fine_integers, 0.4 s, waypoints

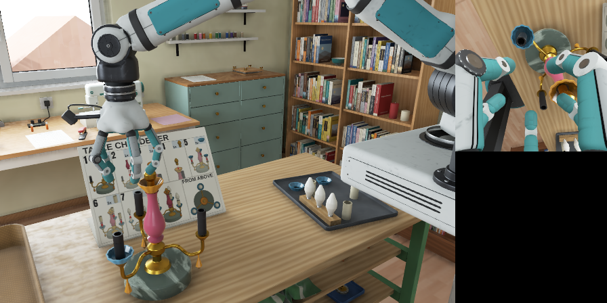R 396 582 329, 0 1 -100, 35 -94 -1, 70, tips 0 -43 146, 40 -13 146, 25 35 146, -25 35 147, -41 -13 146. Base. Camera -332 748 628, 82 -46 -34, -49 -87 -1
39645,58235,32912,-30865,-5544,-43,7013,0,-4300,14599,4042,-1313,14628,2550,3462,14621,-2548,3489,14656,-4106,-1326,14609,0,0,0

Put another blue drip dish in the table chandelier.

42649,48808,34160,-30847,-5680,-27,7023,0,-4307,14597,4048,-1324,14622,2563,3468,14615,-2562,3492,14651,-4114,-1335,14603,-10,-10,-3
